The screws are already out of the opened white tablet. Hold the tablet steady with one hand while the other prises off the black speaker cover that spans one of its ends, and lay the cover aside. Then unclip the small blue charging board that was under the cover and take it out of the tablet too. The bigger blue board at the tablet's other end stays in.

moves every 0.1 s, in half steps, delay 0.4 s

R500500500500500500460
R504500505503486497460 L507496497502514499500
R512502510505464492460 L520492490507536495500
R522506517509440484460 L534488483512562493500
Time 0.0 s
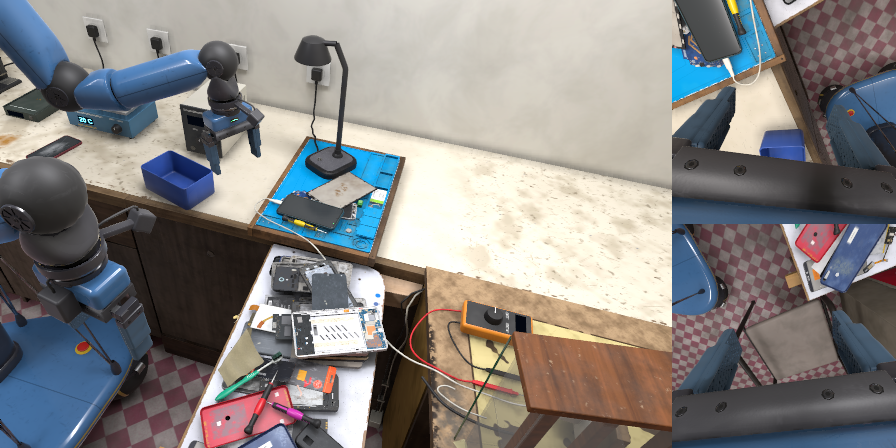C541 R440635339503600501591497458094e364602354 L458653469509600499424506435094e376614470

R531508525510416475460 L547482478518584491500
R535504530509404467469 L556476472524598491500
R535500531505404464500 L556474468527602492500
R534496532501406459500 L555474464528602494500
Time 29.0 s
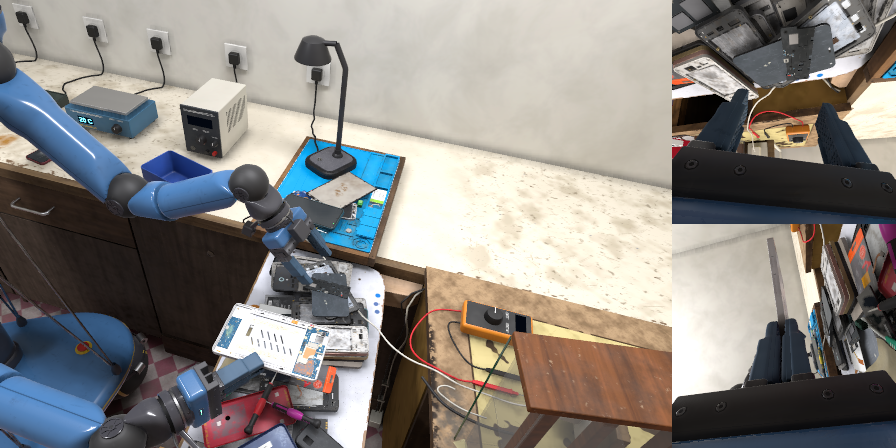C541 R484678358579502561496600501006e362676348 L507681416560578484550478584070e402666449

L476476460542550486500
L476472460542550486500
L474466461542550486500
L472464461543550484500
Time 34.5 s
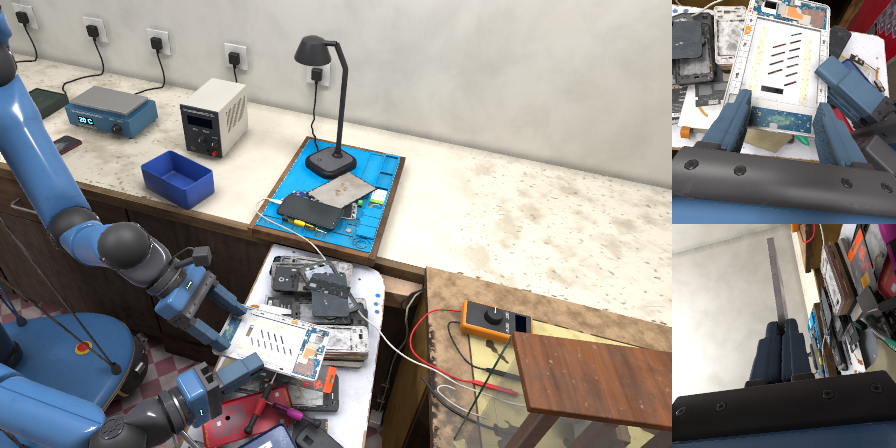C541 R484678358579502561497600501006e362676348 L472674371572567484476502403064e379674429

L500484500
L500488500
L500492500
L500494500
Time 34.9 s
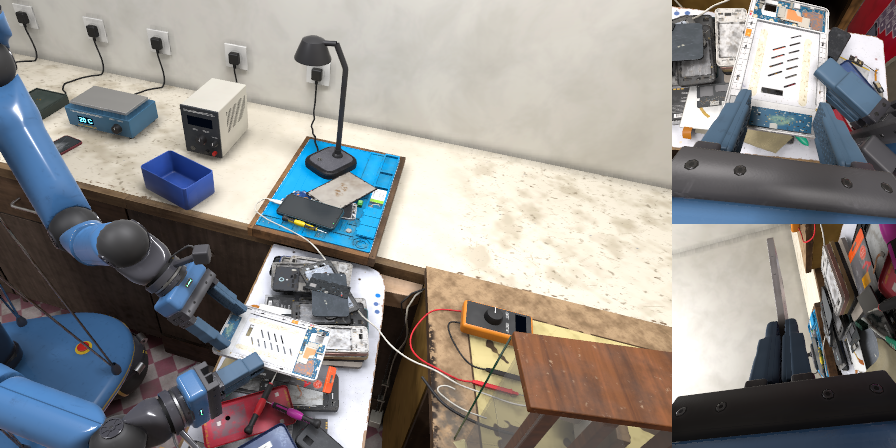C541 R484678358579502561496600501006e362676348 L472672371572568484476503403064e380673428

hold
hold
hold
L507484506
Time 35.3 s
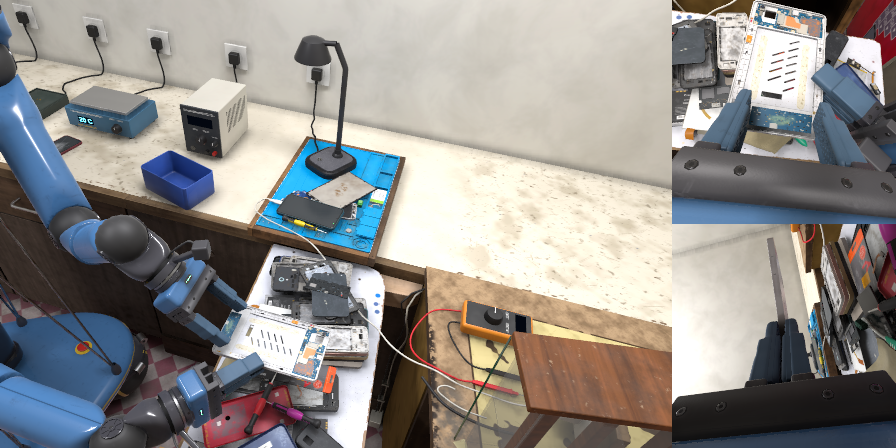C541 R484678358579502561496600501006e362676348 L472671371572568484476503403064e381673428

L516472515
L526474535500498500500
L530486557499496498500
L532496578499496498500
L533506592499494498500
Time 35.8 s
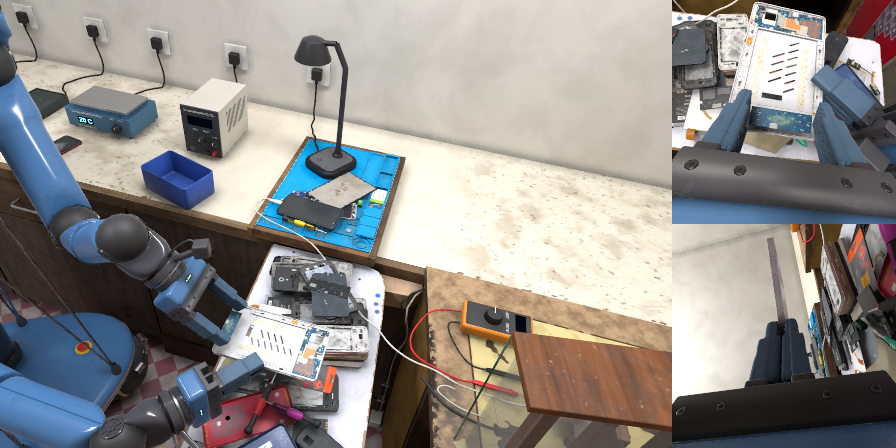C541 R484678358579502561496600501006e362676348 L472669371572568484476503403064e381672428

L528516596497492499500
L524528596497492499500
L519540589499494498500
L513552585499494498500
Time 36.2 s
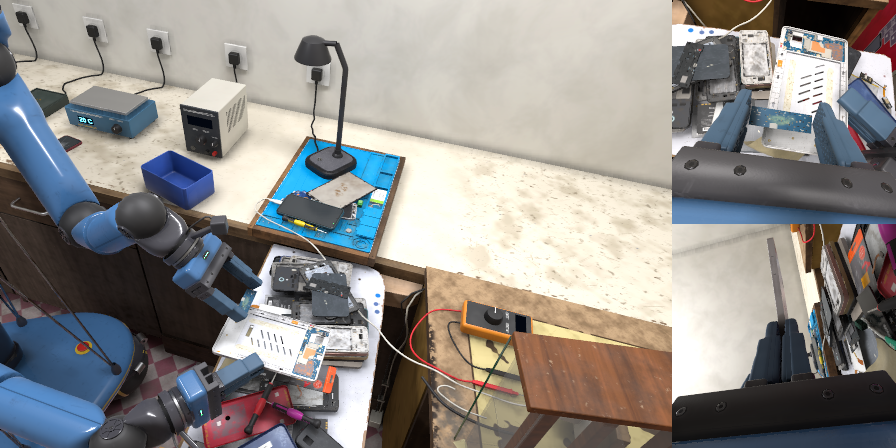C541 R484678358579502561496600501006e362676348 L479666383573567485478503402064e385673432

L509556584499492498500
L507552587499492498500
L506548583499494498500
L511544573499496496500
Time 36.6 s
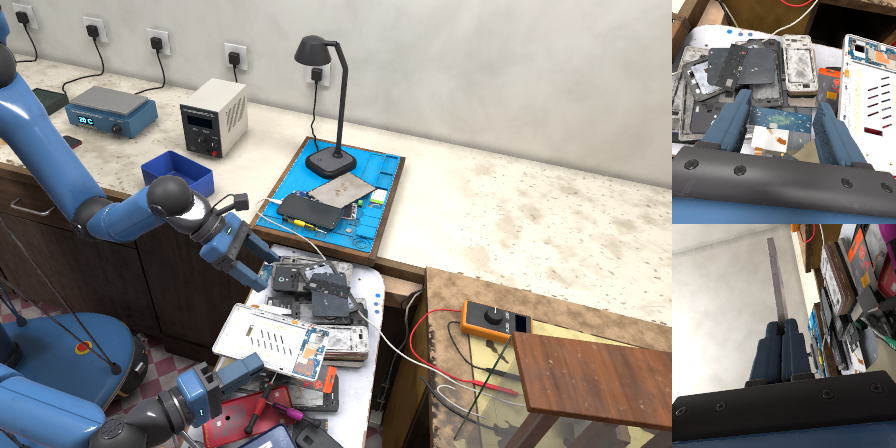C541 R484678358579502561496600501006e362676348 L484673406574566488483501401064e382681446

L520546548499496498500
L528550524500496500500
L529548504
L526542494
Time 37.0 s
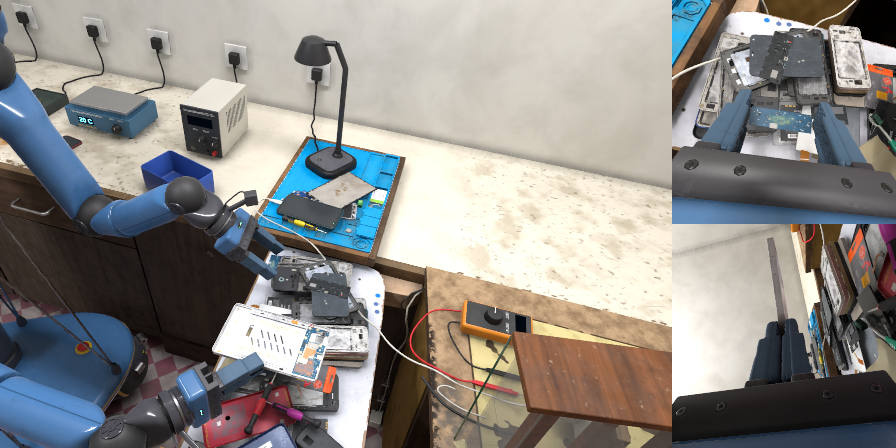C541 R484678358579502561496600501006e362676348 L486685424576565491488501401064e376687456

L516530496
L506520498
L502512499
L500506500500500500512
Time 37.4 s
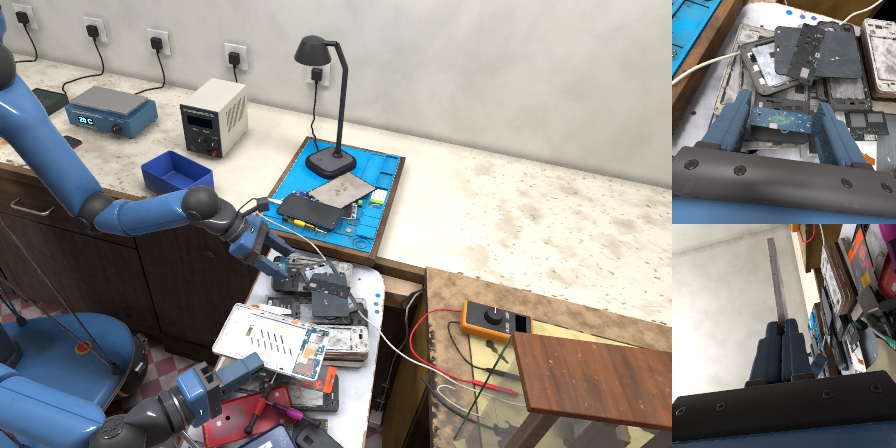C541 R484678358579502561496600501006e362676348 L492696429576565493490500400064e377686457

L498502501
hold
hold
hold
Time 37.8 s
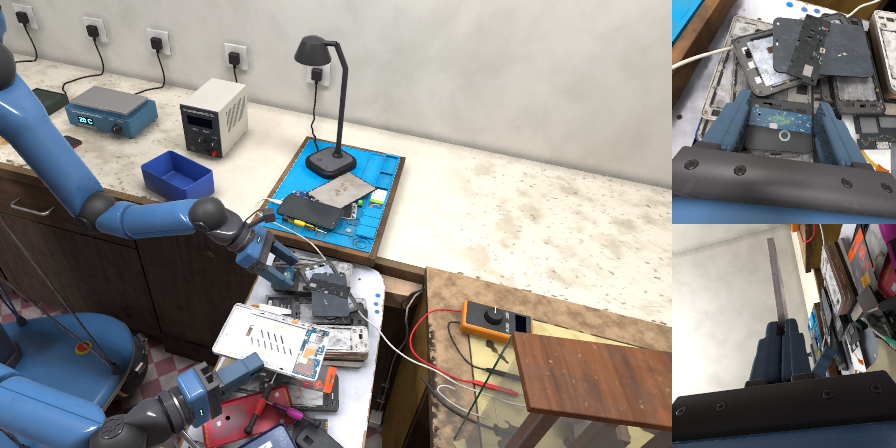C541 R484678358579502561496600501006e362676348 L494700429576564493490500400064e377686457

hold
L494480502
L488458502
L479438502
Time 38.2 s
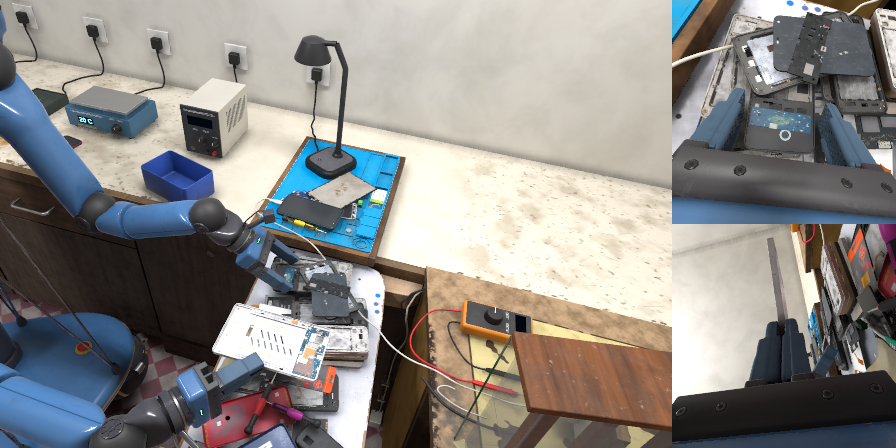C541 R484678358579502561496600501006e362676348 L493700429576564493490500400076e377686457

L474430495500502500460
L485434472500504500460
L501442446501504502460
L514452424501506504500
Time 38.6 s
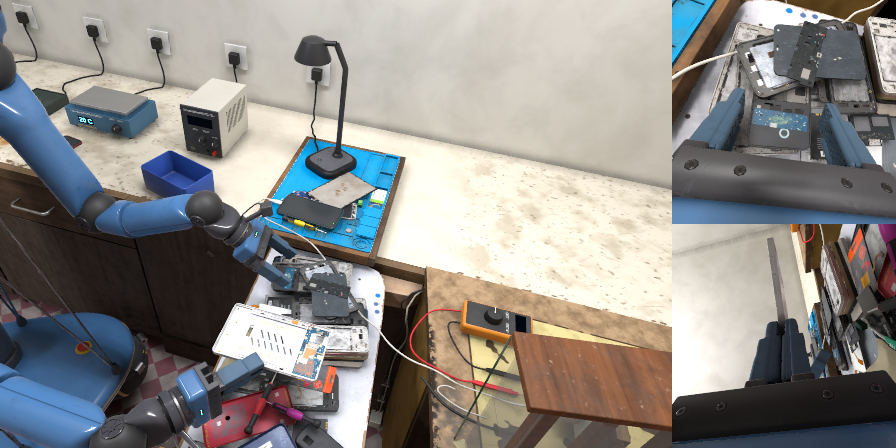C541 R484678358579502561496600501006e362676348 L492694429576564493490500400076e377686457

L521458409501508504465
L519456405501508502500
L516452406503508501500
L509454405503508501500
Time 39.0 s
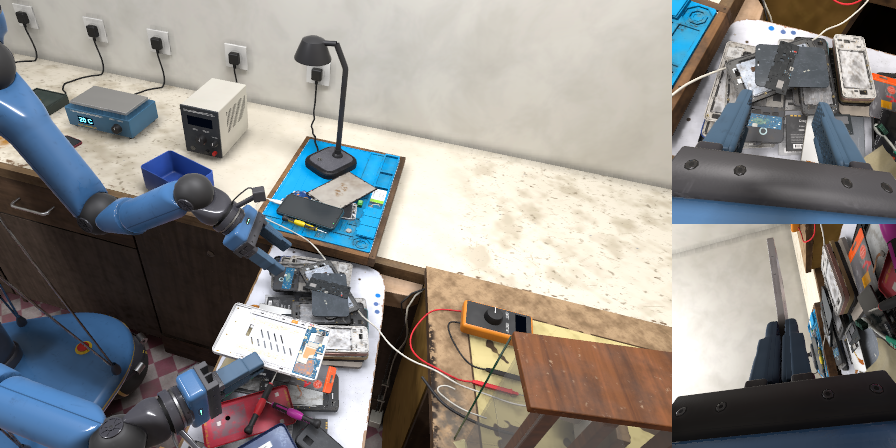C541 R484678358579502561496600501006e362676348 L490679418575565490487501401048e383682451

L504462404501508502500
L501482414501508502500
L498502428502506499500
L497518454500504500500
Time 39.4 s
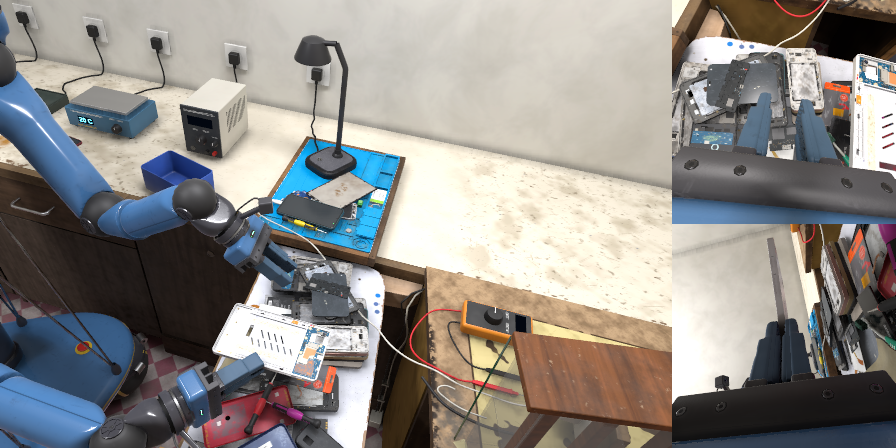C541 R484678358579502561496600501006e362676348 L494670397573567487481502402027e392671439

L498526477
L498526494500502500500
L498522501
L498514501
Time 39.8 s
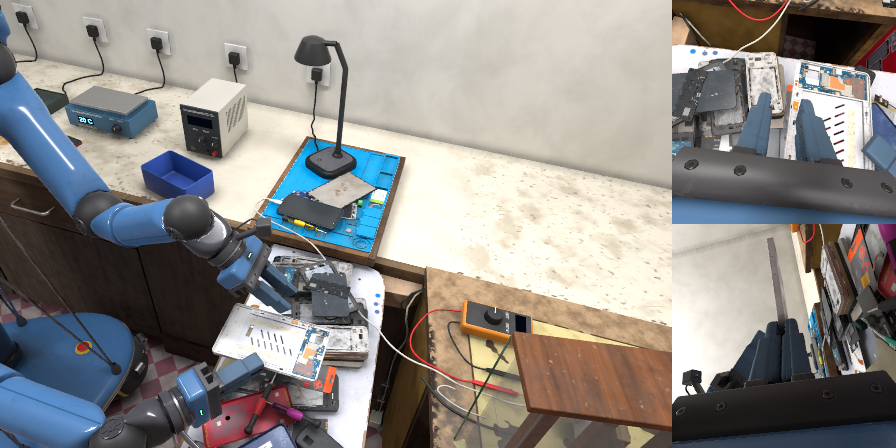C541 R484678358579502561496600501006e362676348 L495669381572568485477503403027e393665431

L498506501
hold
hold
L500500500500500500472
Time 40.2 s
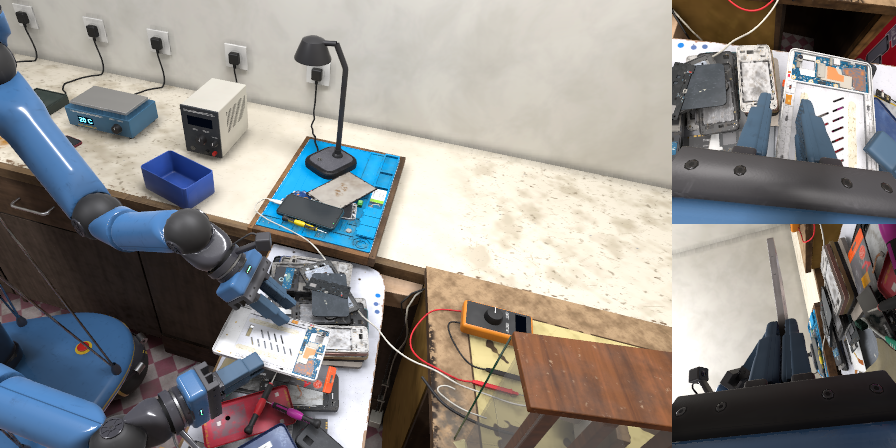C541 R484678358579502561496600501006e362676348 L494674381572568484476503403027e392666432

hold
hold
hold
hold
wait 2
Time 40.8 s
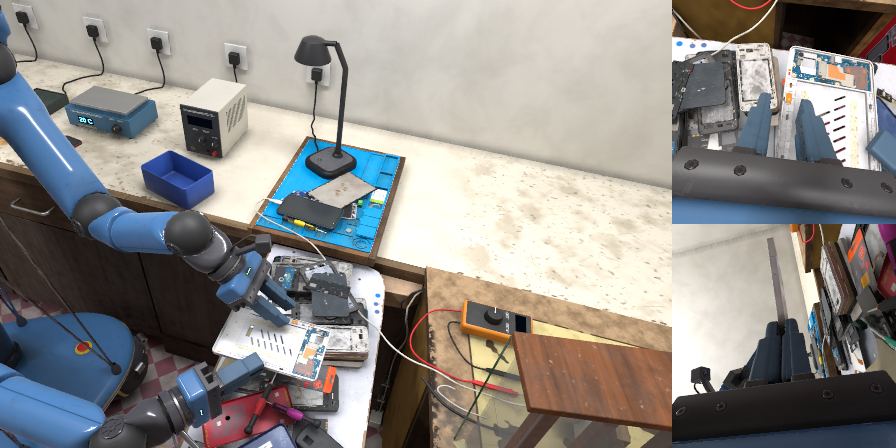C541 R484678358579502561496600501006e362676348 L494675381572568484476503403024e392667432

hold
R498498501502500499524
hold
hold
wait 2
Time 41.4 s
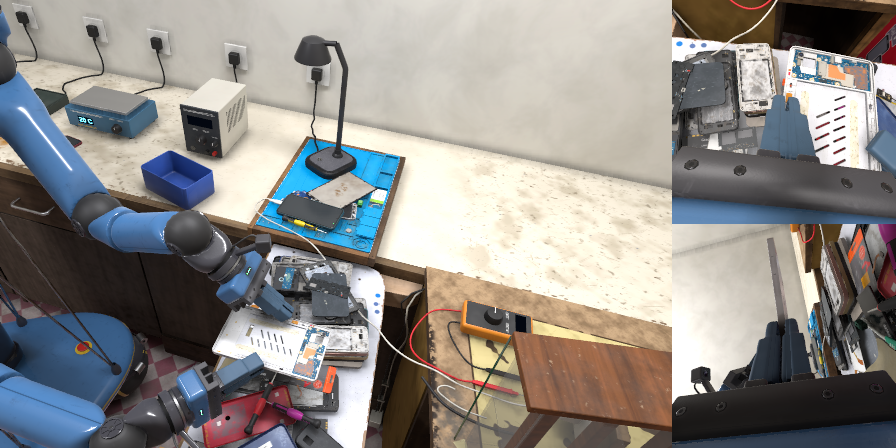C541 R484678358579502561496600501006e362676348 L494675381572568484476503403002e392667432

hold
R491500493
R473498480
R459498471
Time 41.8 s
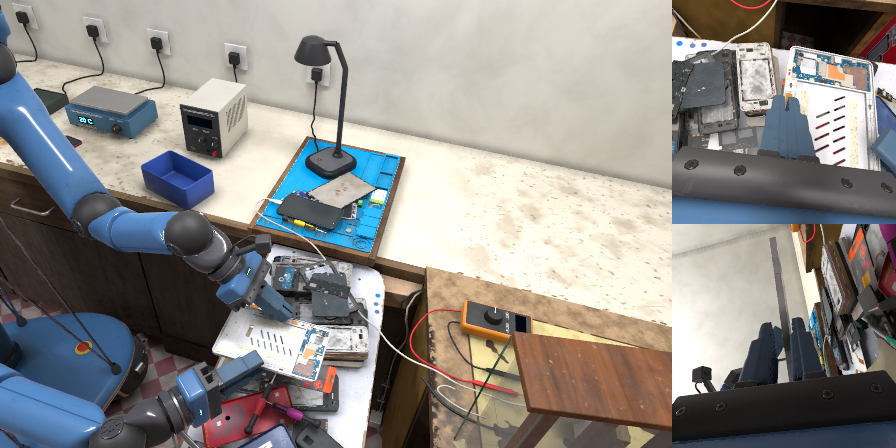C541 R484678358579502561496600502026e362676348 L494675381572568484476503403002e392667432

R453498467
R458498469 L509502512499494498500
R470500477 L528512530497484499500
R485500489 L544522548498476501500
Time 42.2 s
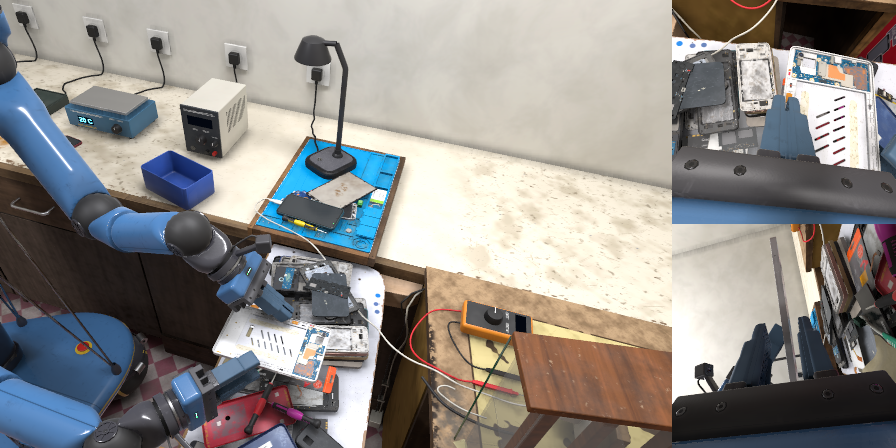C541 R481677355579502561497600502030e358679347 L495675381572568484476503403002e392667432

R494498496 L555528560499470498500
L557532566499466496500
L556534569498466494500
L553538561500472496500
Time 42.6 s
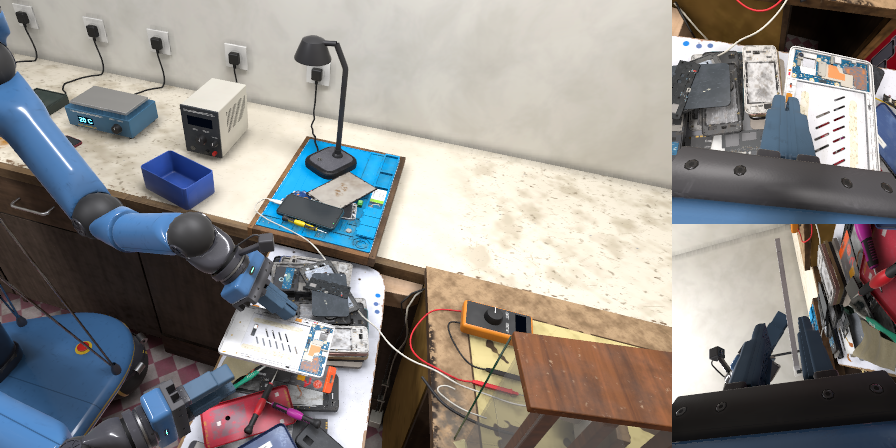C541 R473677349579502561496600502030e353682346 L498677385573567490484502401002e394665433

L547542546501482497500
L539542528499490498500
L528540513
L519532504
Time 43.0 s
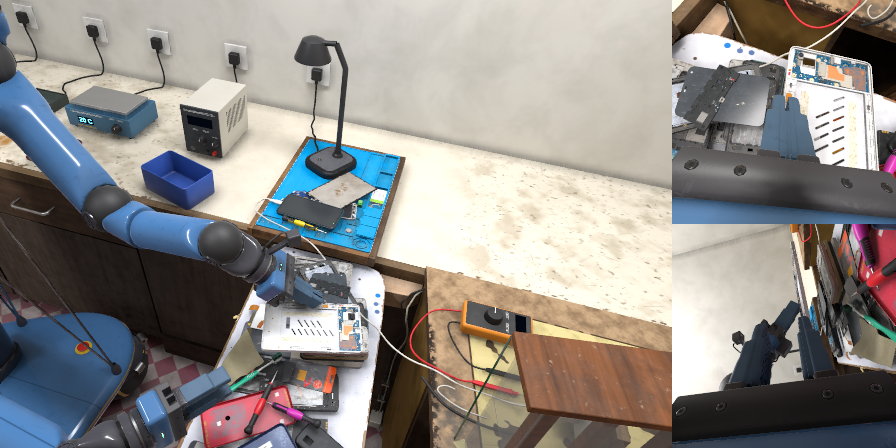C541 R472677349579502561497600502030e353682346 L511685399575565508508502400002e400660435

L509522501
L503514501
L500510500
L499504498500500500524
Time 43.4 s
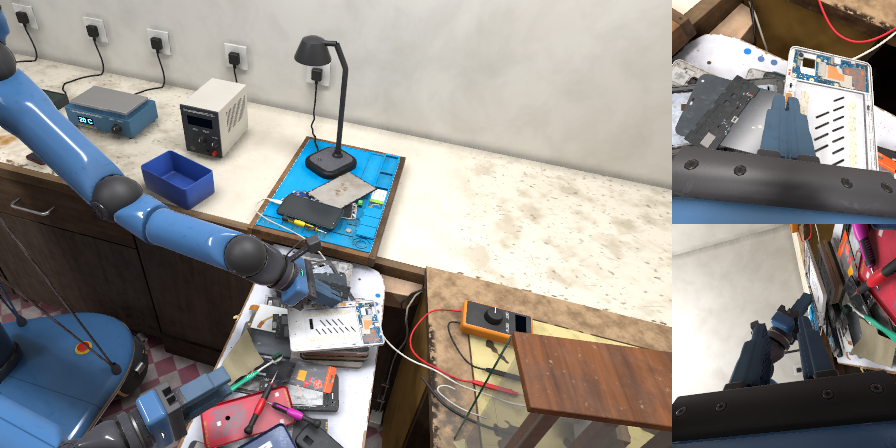C541 R472677349579502561497600502030e353682346 L519694405575565513515502401002e405655435

R500500500
L498500501
hold
hold
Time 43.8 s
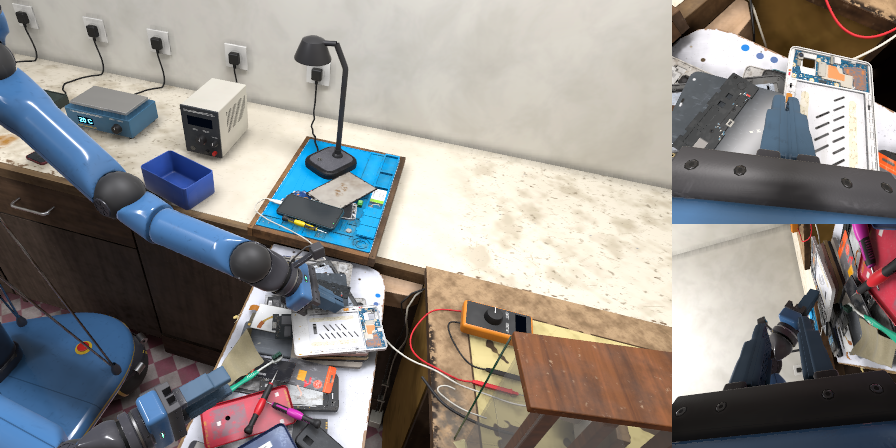C541 R472677349579502561497600502030e353682346 L520697405575565513515502401002e405654435

L500500500
hold
hold
hold
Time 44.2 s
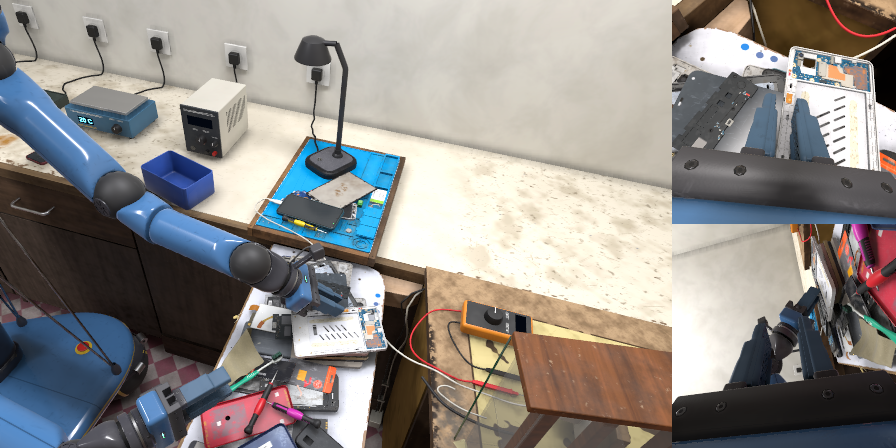C541 R472677349579502561497600502030e353682346 L520697405575565513515502401026e405654435

L498484501
L494468502
L485458506
L476452509500498500500
L463448514500494500500
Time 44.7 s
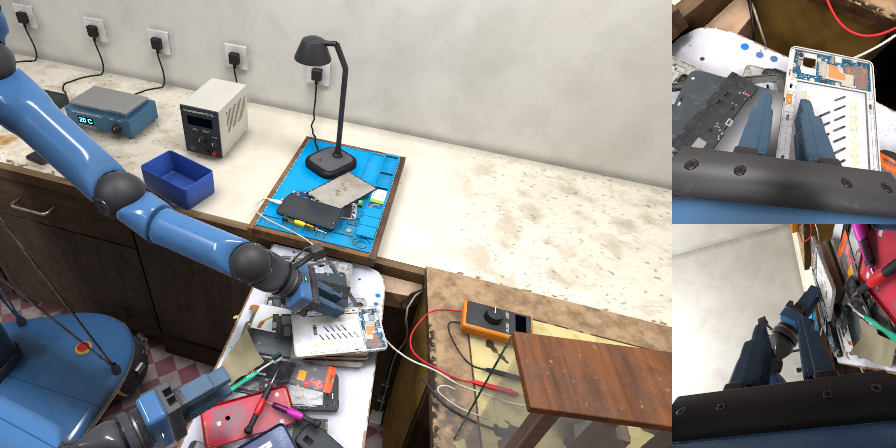C541 R472677349579502561497600502030e353682346 L520696405575565513515502401026e405654435

L452444520500492500500
L451448523500494500500
L455454522500494500500
L465466515502494499500
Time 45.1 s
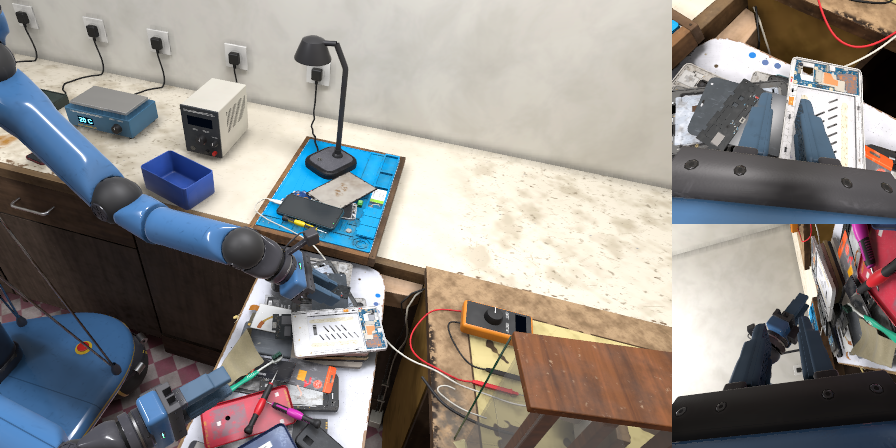C541 R472677349579502561497600502030e353682346 L516687406575565513516502401026e402658436

L478478510502496499500
L491488505
hold
L500500500
